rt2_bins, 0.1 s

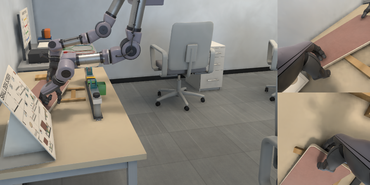R 549 -131 794, 20 86 -47, -10 -46 -88, 42, tips 15 18 124, 23 75 125, 5 75 125, -11 40 66, -27 38 59. L 494 172 790, -5 -23 -97, -98 22 -1, 42, tips 15 -18 124, 23 -75 125, 5 -75 124, -11 -40 66, -27 -38 59. Base. Camera 269 1617 1336, -14 -93 -34, -99 15 -1

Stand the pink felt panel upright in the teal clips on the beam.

0 128 128 128 128 128 128 144 128 128 128 128 128 128 128 128 128 128 128 128 128 128 128 128 128 128 128 128 128 141 128 128 128 128 128 128 128 128 128 128 128 128 128 128 128 128 128 128
